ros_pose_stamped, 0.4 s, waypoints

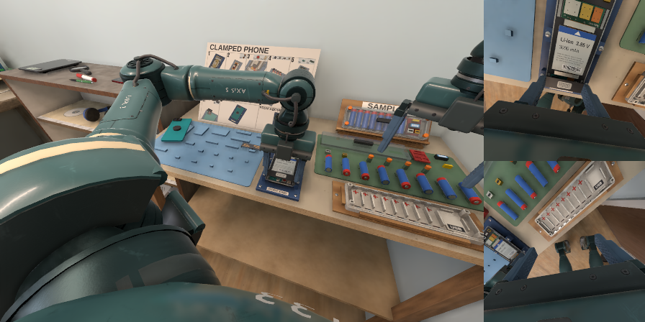R 479 38 175, 0 0 -100, 0 -100 0, 110. L 391 252 51, 0 0 -100, 47 -88 0, 68. Base. Head 48 40. Camera 86 63 379, 51 57 -64, 74 -67 0
right_pose: {position: {x: 0.4790, y: 0.0383, z: 0.1754}, orientation: {x: -1.000, y: 0.000, z: 0.000, w: 0.000}}
right_gripper: {position: 0.1100}
left_pose: {position: {x: 0.3907, y: 0.2517, z: 0.0510}, orientation: {x: -0.970, y: -0.244, z: -0.002, w: 0.001}}
left_gripper: {position: 0.0680}
base: {forward: 0.0000, left: 0.0000, turn_left: 0.000}
head: {pan: 0.839, tilt: 0.699}

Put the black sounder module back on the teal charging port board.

right_pose: {position: {x: 0.4791, y: 0.0383, z: 0.1752}, orientation: {x: -1.000, y: 0.000, z: 0.000, w: 0.000}}
left_pose: {position: {x: 0.3899, y: 0.2522, z: 0.0366}, orientation: {x: -0.970, y: -0.244, z: -0.003, w: 0.000}}
left_gripper: {position: 0.0580}
base: {forward: -0.0001, left: 0.0000, turn_left: 0.000}
